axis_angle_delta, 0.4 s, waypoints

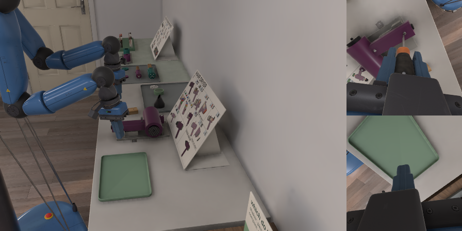R 341 -391 186, 14 -11 -98, 58 -80 17, 0. L 437 -133 211, -2 0 -100, -41 91 1, 30. Base. Camera -22 -1294 802, 48 73 -49, 84 -55 1

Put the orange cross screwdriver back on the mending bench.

right position: -0.1 0.0 0.0
left position: 0.1 -0.3 0.2; gripper: 0.0
base: 0.0 0.0 0.1
